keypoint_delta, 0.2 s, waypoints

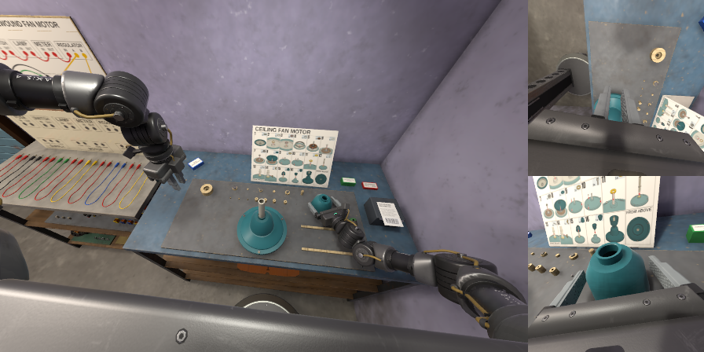R 277 731 449, -27 31 91, 96 0 28, 110. L -277 455 351, 0 100 0, 27 0 96, 19. Base. Head 6 50. Camera 777, 0 77 64, 100 0 0

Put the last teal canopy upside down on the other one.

R500500500505500502495500499 L500500500 B500500500
